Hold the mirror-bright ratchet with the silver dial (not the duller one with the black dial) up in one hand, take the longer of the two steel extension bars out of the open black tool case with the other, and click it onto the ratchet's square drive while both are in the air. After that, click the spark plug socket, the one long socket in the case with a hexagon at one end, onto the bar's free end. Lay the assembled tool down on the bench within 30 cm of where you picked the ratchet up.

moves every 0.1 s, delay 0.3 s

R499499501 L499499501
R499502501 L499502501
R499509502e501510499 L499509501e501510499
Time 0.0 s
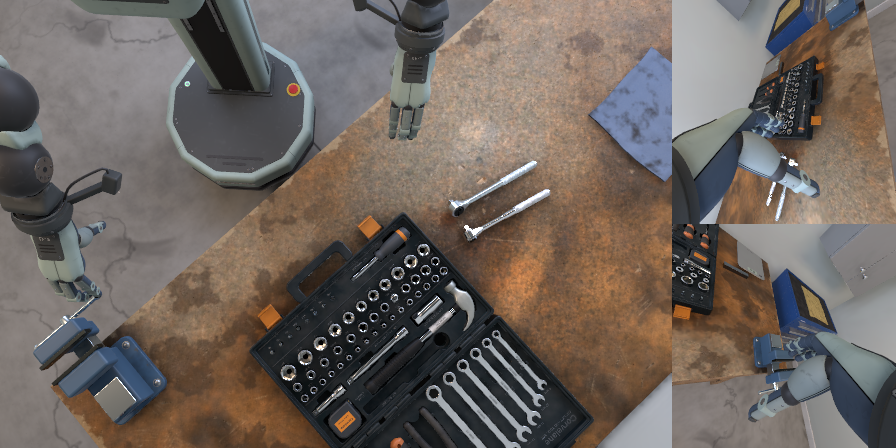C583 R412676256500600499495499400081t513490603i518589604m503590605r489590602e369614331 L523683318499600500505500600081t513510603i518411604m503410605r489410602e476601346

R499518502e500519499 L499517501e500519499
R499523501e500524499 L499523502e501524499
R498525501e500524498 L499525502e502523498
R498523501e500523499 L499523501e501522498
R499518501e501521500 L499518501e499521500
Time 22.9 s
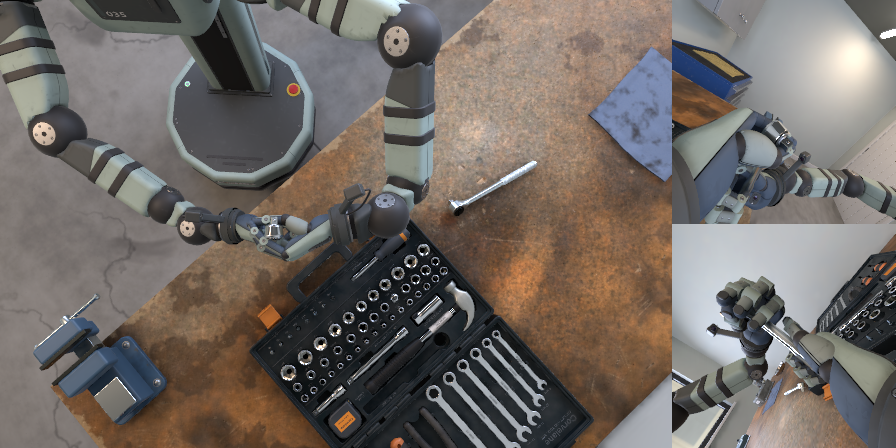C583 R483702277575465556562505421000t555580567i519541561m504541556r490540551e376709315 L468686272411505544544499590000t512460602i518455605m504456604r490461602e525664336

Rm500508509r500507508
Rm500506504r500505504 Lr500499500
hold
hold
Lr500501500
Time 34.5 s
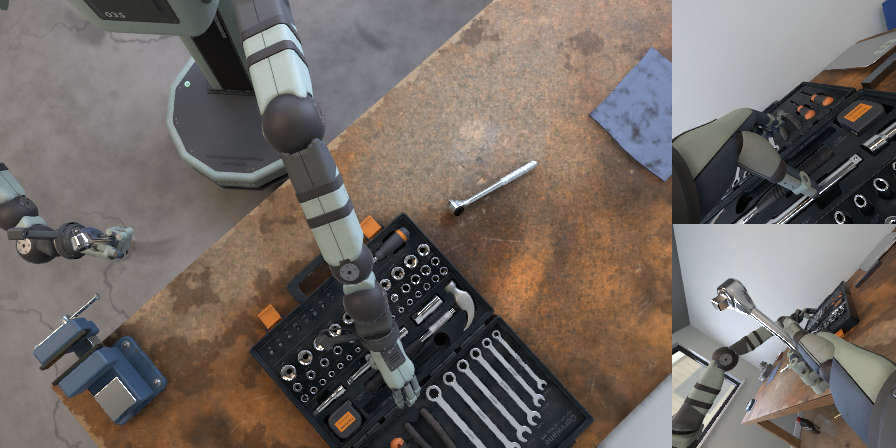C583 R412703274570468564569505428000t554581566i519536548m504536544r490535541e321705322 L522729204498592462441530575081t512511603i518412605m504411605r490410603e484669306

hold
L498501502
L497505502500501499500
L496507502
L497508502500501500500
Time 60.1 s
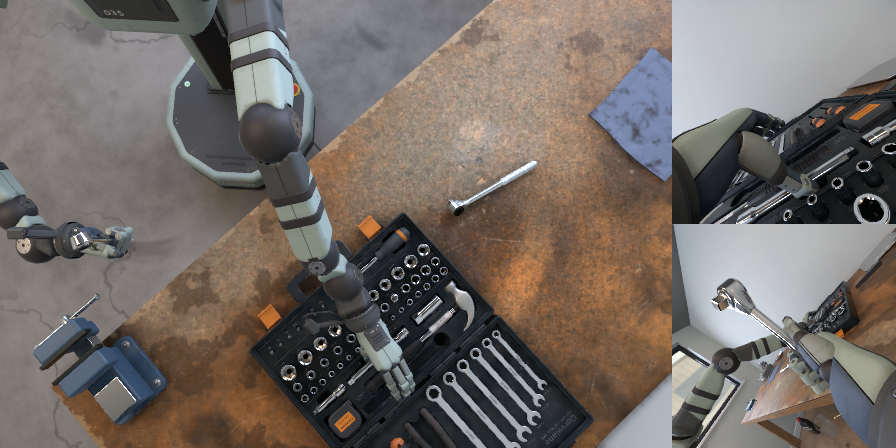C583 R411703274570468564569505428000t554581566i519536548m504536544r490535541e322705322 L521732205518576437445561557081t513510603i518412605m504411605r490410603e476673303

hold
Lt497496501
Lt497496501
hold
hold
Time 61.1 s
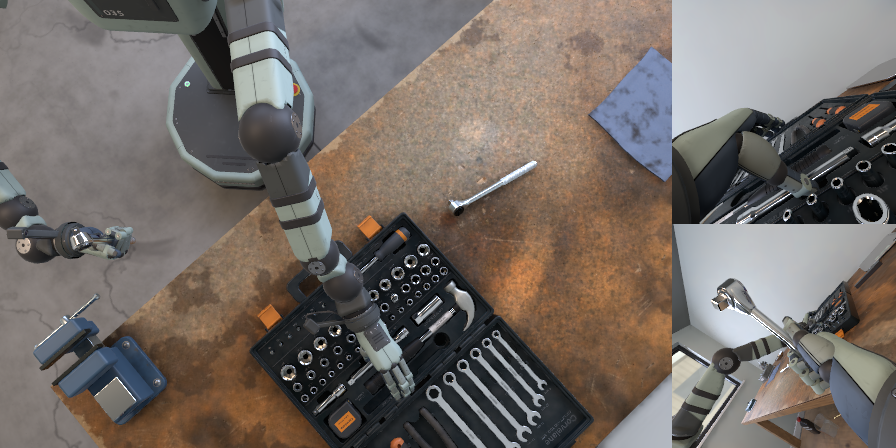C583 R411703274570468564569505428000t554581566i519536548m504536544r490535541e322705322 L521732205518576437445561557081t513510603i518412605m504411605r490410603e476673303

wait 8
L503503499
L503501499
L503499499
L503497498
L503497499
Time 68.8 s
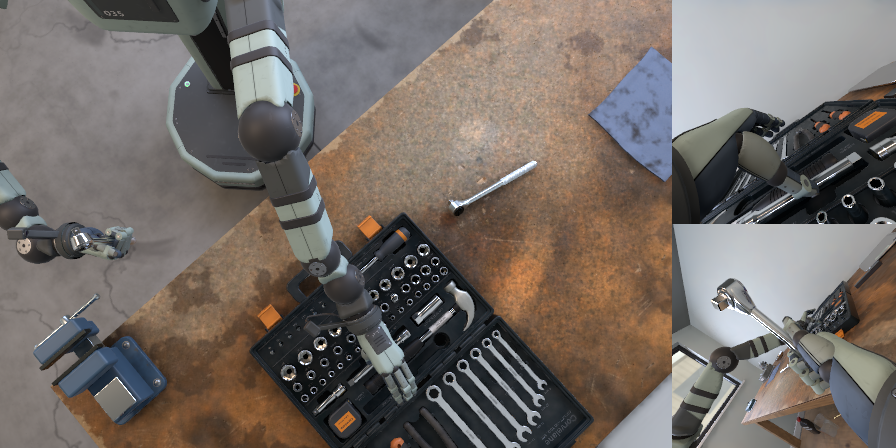C583 R411703274570468564569505428000t554581566i519536548m504536544r490535541e322705322 L522729204518575437445561557081t512510603i518412605m504411605r490410603e476672304

hold
hold
hold
L501501501
hold
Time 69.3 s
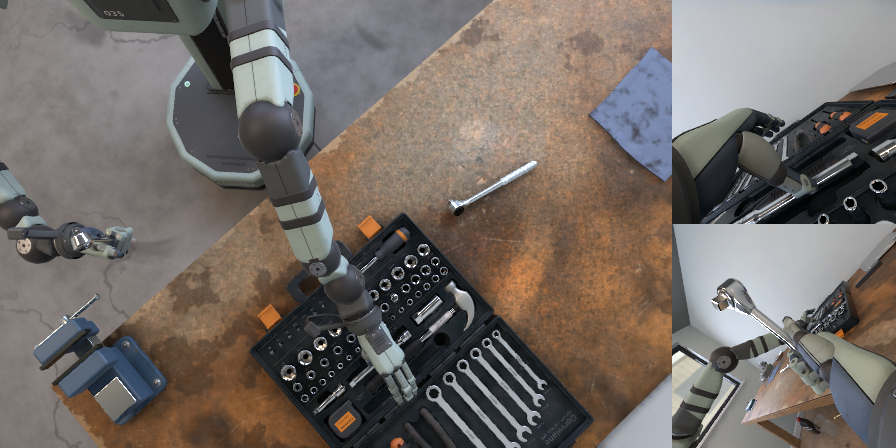C583 R411703274570468564569505428000t554581566i519536548m504536544r490535541e321705322 L522729204519575437445561557081t513507603i518412605m504411605r490410603e476671304

hold
hold
hold
Lt499499500
hold
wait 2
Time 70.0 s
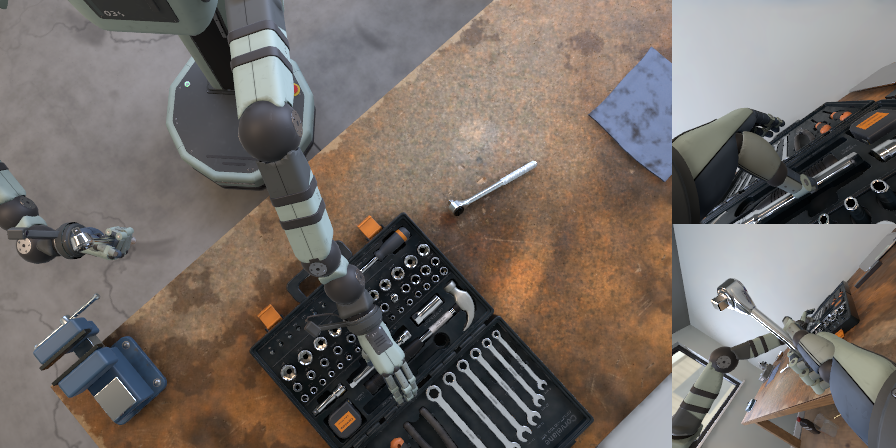C583 R411703274570468564569505428000t554581566i519536548m504536544r490535541e321705322 L522729204519575437445561557081t513507603i518412605m504411605r490410603e476671304

hold
hold
hold
hold
hold
hold
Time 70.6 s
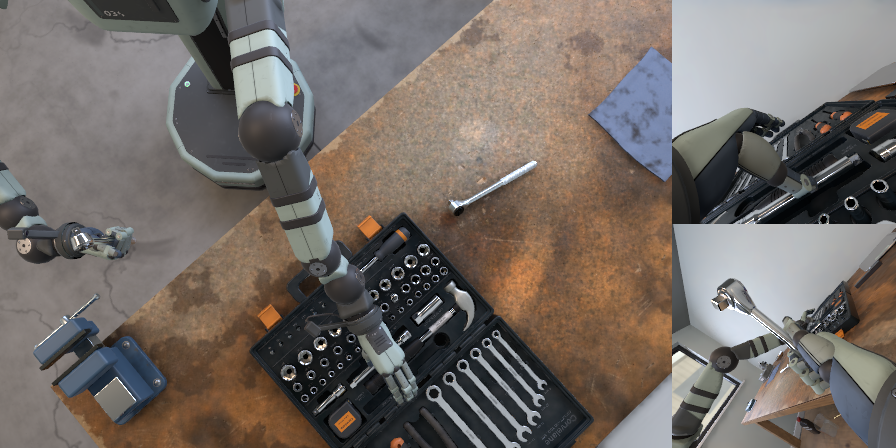C583 R411703274570468564569505428000t554581566i519536548m504536544r490535541e321705322 L522729204519575437445561557081t513506603i518412605m504411605r490410603e476671304

hold
hold
hold
hold
hold
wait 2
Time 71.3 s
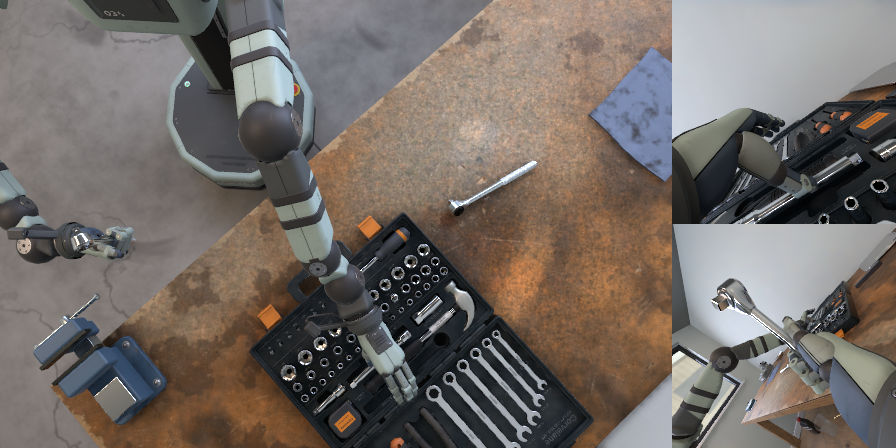C583 R411703274570468564569505428000t554581566i519536548m504536544r490535541e321705322 L522729204519575437445561557081t513506603i518412605m504411605r490410603e476671304

hold
hold
hold
hold
hold
Lt499500500
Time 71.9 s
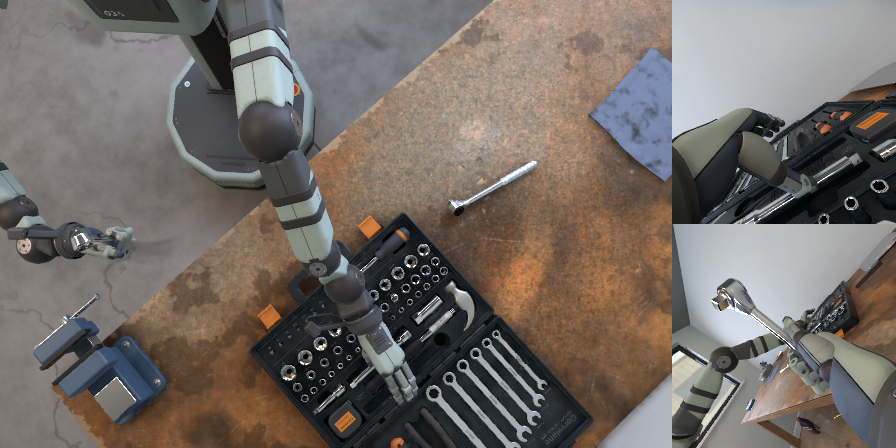C583 R411703274570468564569505428000t554581566i519536548m504536544r490535541e321705322 L522729204519575437445561557081t513506603i518412605m504411605r490410603e476671304

hold
hold
hold
hold
hold
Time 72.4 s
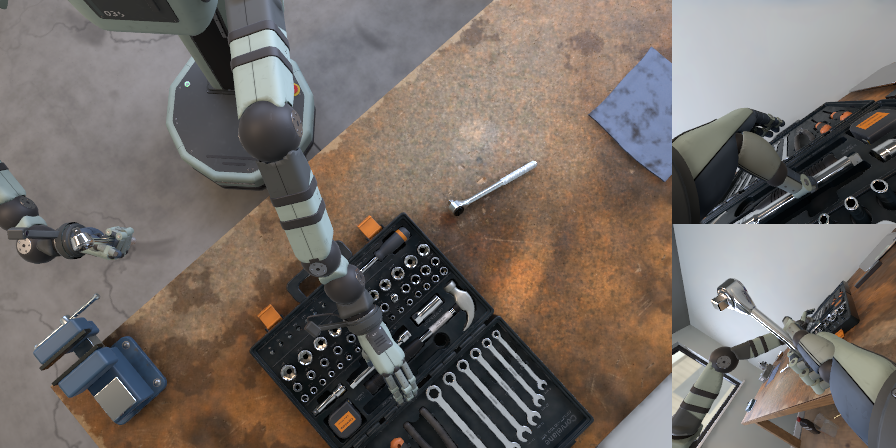C583 R411703274570468564569505428000t554581566i519536548m504536544r490535541e321705322 L522729204519575437445561557081t513506603i518412605m504411605r490410603e476671304

hold
hold
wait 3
L502501500
L502501499
L502501499
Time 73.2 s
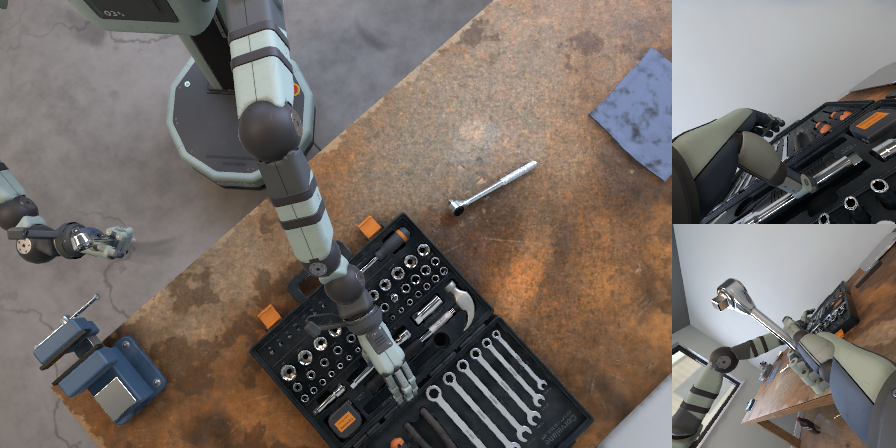C583 R411703274570468564569505428000t554581566i519536548m504536544r490535541e321705322 L522729204519575437445561557081t513507603i518412605m504411605r490410603e476671304

L502500499
Lt500503501
Lt500504501
hold
hold
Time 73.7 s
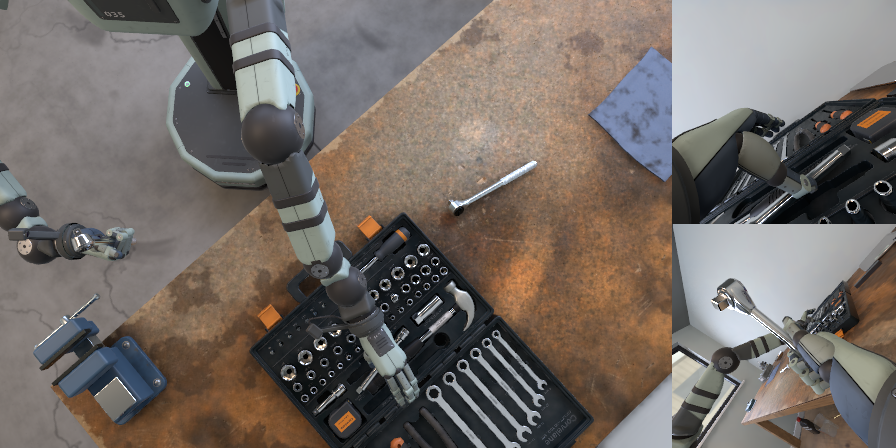C583 R412703274570468564569505428000t554581566i519536548m504536544r490535541e321705322 L523730203519575437445561557081t512507603i518412605m504411605r490410603e477673304

hold
L499492503
L499485505t500494502i500502501m500501500r500502500
L498484505502499500500t500491501i500505501m500505500r500505500
L498489506505498501500t500488501i500508501m500508500r500508500
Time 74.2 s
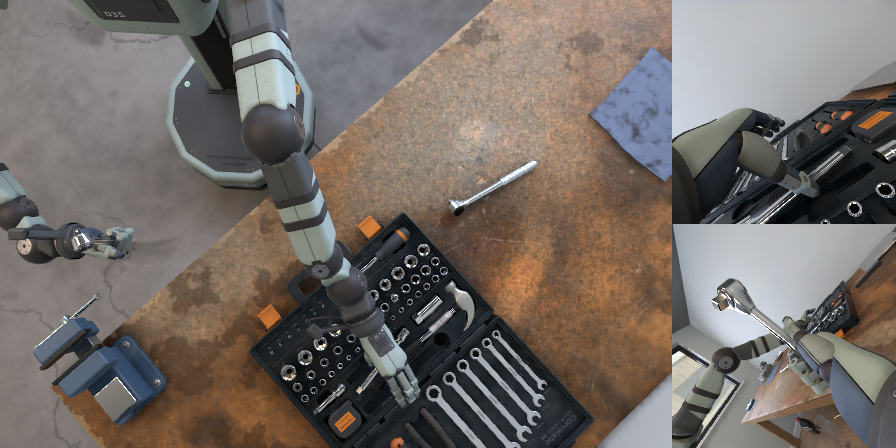C583 R412703274570468564569505428000t554581566i519536548m504536544r490535541e321705322 L523729203519575437445561557081t512510603i518412605m504411605r490410603e477673304

L498495505507496502500t500489500i500510500m500510500r500510499
L499500505508496502500t500490500i500510500m500511500r500510499
L499502505509496502500t500490500i500510500m500511500r500510500
L499502505509496502500t500489500i500510500m500511500r500510500
L499502505508496502500t500489500i500510500m500511500r500511500
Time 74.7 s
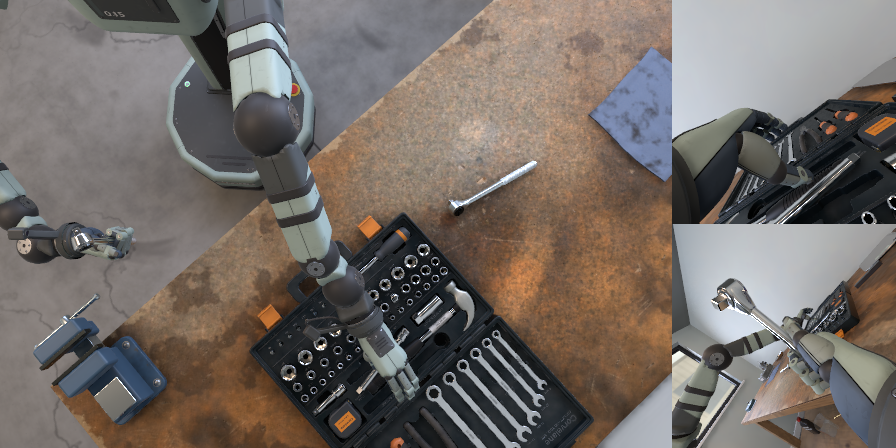C583 R412703274570468564569505428000t554581566i519536548m504536544r490535541e321705322 L523725206520581445441555559060t512495605i518424606m504422605r490422602e475666305

L499502505508496502500t500491500i500510500m500511500r500511500
L499502505509496502500t500497500i500505500m500505500r500505500
L499503505509496502500t500497500i500505500m500505500r500505500
L499503505508495502500t500497499i500504499m500502499r500504500
L499503505508495502500t501488497i500508498m500504499
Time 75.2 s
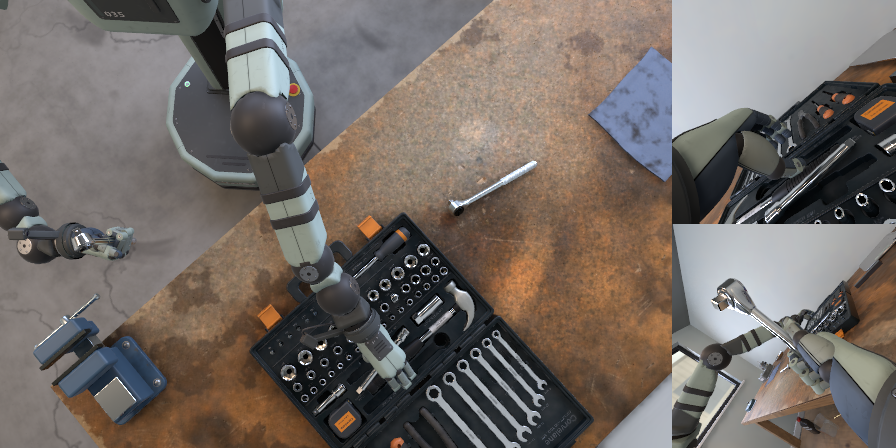C583 R412703274570468564569505428000t554581566i519536548m504536544r490535541e321705322 L522727208521589460435543563031t512482605i518439606m504438606r490437602e474666305

L498502505509496502500t500499500i500501500m500501500
L499502505509496502500i500498500m500501500
L500503505508496501500t500505501
L500503505507496501500
L500504504505498501500
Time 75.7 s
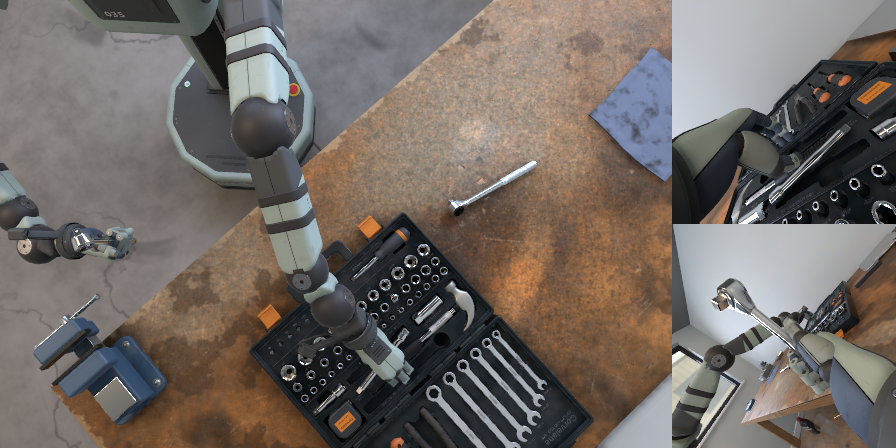C583 R412703274570468564569505428000t554581566i519536548m504536544r490535541e321705322 L522729210520595476429531563023t513477604i518443605m504441605r490441602e474669304

L500505503
L500505503
L499503503
hold
hold
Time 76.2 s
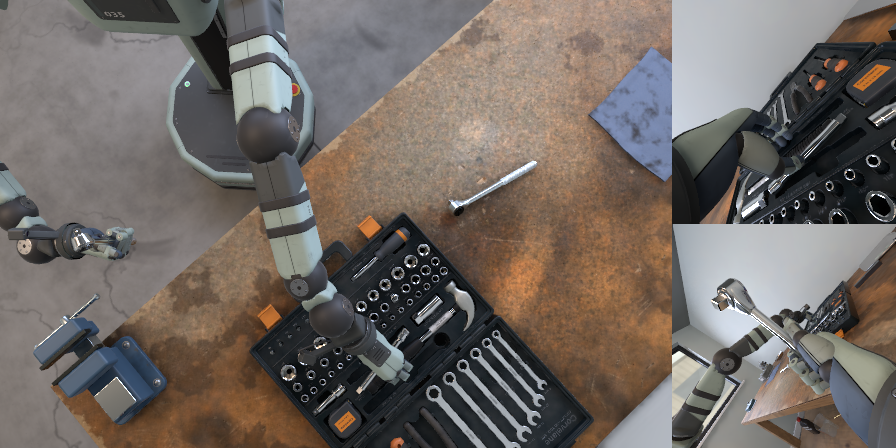C583 R412703274570468564569505428000t554581566i519536548m504536544r490535541e321705322 L522732211520597484426525563026t513480604i518442605m504441605r490441602e474674303

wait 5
L500503503
L501506504
L502508504
L501506503
L500503503
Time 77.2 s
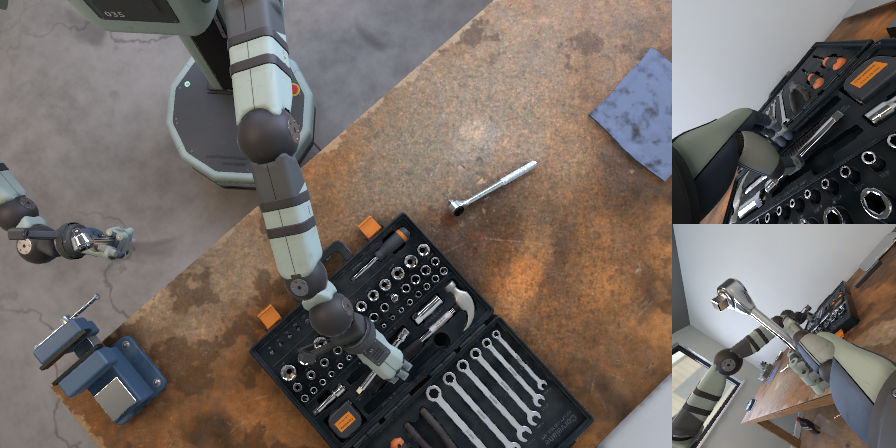C583 R412703274570468564569505428000t554581566i519536548m504536544r490535541e321705322 L522734211520597484427525563026t513480604i518442605m504441605r490441602e474675303

hold
L500499503
hold
hold
hold
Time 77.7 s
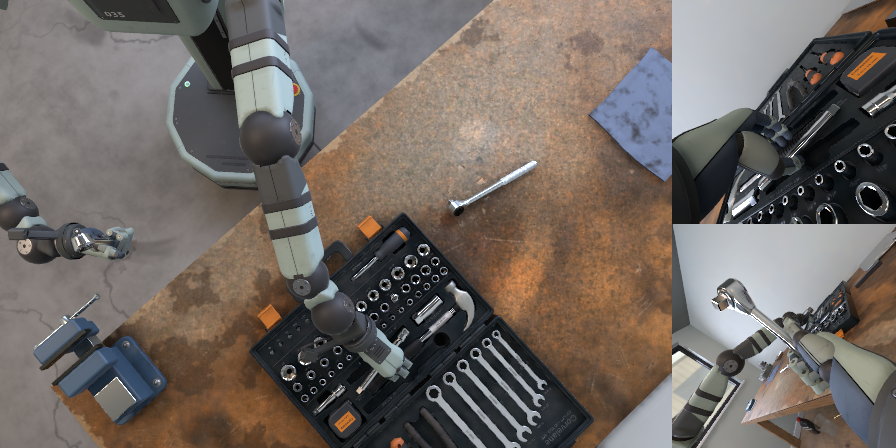C583 R412703274570468564569505428000t554581566i519536548m504536544r490535541e321705322 L522736211520597484427525563026t513480604i518442605m504441605r490441602e475677303

L499500503
L499502503
L500503503
L500503503
L500503503
L499499503t499502500
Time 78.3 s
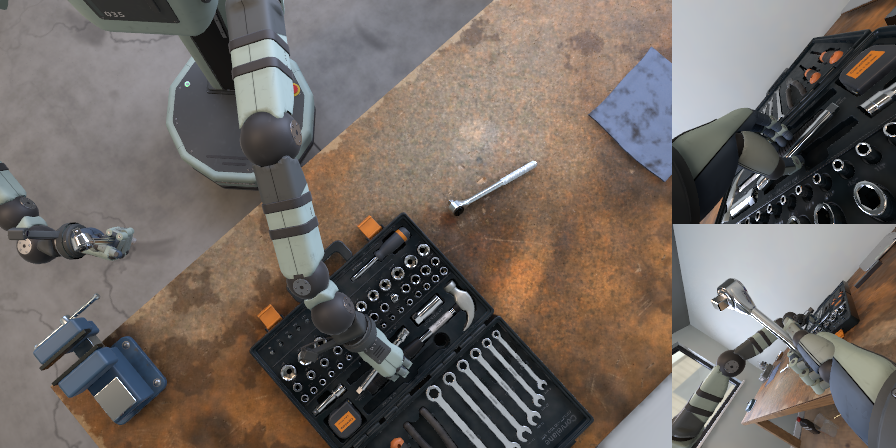C583 R412703274570468564569505428000t554581566i519536548m504536544r490535541e321705322 L523737211520597484427525563025t513479604i518442605m504441605r490441602e475678303

Lt499503501m500500501
hold
hold
Lt499503500
Lt499504500
Lt499501500i500499500m500501500
